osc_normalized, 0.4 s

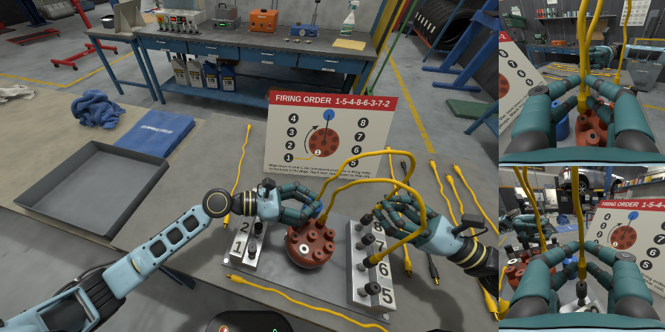R 356 -321 186, 70 71 -3, 71 -70 0, 4, tips 18 -10 129, 19 10 129, -19 13 130, -19 -12 130. L 362 -151 185, 1 -100 -4, -100 -1 1, 3, tips 18 11 129, 19 -9 129, -19 -12 130, -19 12 130. Base. Head 0 49. Camera 130 -2 590, 66 0 -75, 0 -100 0

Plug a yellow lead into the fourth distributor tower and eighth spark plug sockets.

[0.001, 0.013, -0.065, 0.016, 0.002, 0.000, 1.00, 0.000, 0.000, 0.000, 0.000, 0.000, 0.000, 0.000, 0.000, 0.000, 0.000, 0.000, 0.000, -0.015, 0.000, -0.054, -0.028, 0.002, 0.000, 1.00, 0.000, 0.000, 0.000, 0.000, 0.000, 0.000, 0.000, 0.000, 0.000, 0.000, 0.000, 0.000, 0.000, 0.000, 0.000, 0.000, 0.000]
